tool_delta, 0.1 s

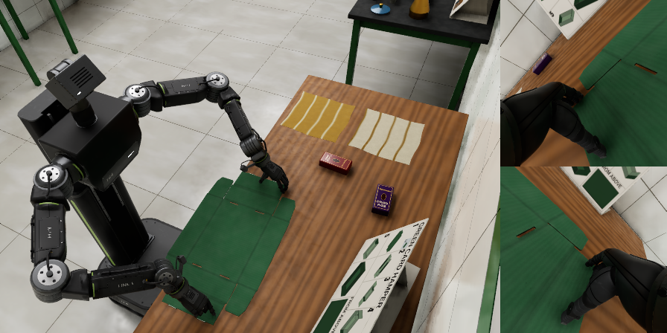R -244 1259 521, -7 100 4, 89 8 -46, 61, tips 13 -10 103, 13 89 104, 5 37 62, -8 34 55, -18 33 50. L 1 1259 995, -7 100 4, -89 -8 45, 81, tips 13 10 103, 18 -89 104, 3 -89 105, -11 -90 102, -24 -88 86. Base. Camera 2075, -5 75 66, 100 7 0

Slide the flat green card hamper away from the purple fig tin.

R500479502501500500499t500500500i500499501m500500500r500500500l500500500 L501520502499500500500t500500500i500500500m500502501
